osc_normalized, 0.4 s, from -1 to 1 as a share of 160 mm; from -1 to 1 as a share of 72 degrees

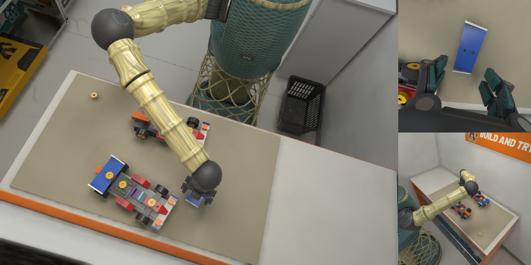R 798 -51 101, 1 -1 -100, 22 98 -1, 76. Base. Camera 1020 -96 1083, -42 -1 -91, -26 96 11

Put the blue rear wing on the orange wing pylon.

[-0.002, 0.003, -0.079, 0.000, 0.000, 0.000, -0.35, 0.000, 0.000, 0.000]
